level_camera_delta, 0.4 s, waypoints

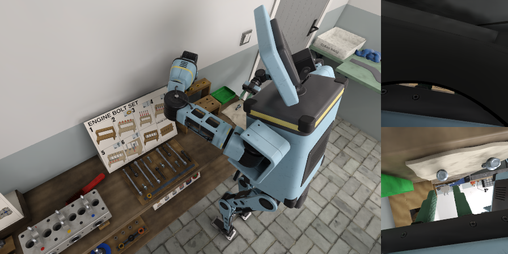R 404 947 1057, -59 42 -69, 76 -1 -65, 32. L 23 802 948, -6 99 8, 77 -1 64, 31. Base. Camera 1002, 5 76 65, 100 -7 0

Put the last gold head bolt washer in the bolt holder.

R500500500 L484478443500500499500 B500500500
